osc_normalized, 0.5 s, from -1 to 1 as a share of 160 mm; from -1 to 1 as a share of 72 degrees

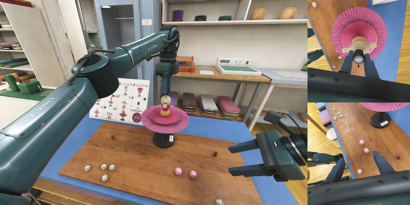R 404 -125 212, 12 69 -71, 98 -17 0, 70. L 609 126 315, -2 -1 -100, 95 -30 -1, 26. Base. Camera 116 27 527, 83 27 -49, 30 -95 0

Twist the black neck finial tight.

[0.000, 0.000, 0.000, 0.000, 0.000, 0.000, -0.27, -0.002, 0.000, -0.001, -0.013, -0.014, -0.829, 1.00, 0.000, 0.000, 0.000]
